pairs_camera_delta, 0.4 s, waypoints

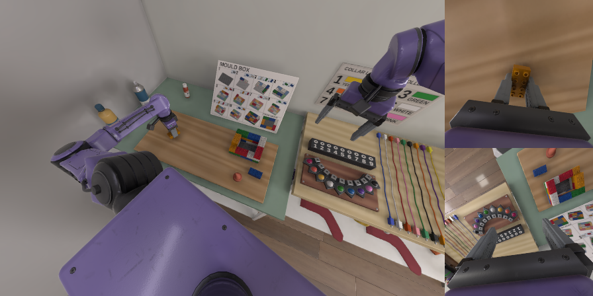R 344 -64 444, 0 51 86, -79 -53 31, 94. L -270 -85 816, 0 51 86, -65 -65 39, 31. Base. Head 38 59. Camera 703, 0 -51 -86

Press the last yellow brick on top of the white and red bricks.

R: position x=+0 y=+0 z=+0 | L: position x=+145 y=+16 z=-68 rotation rx=-0.2 ry=+12.6 rz=+20.8 grip=-10 | base forward=+0 left=+0 turn_left=+0.0
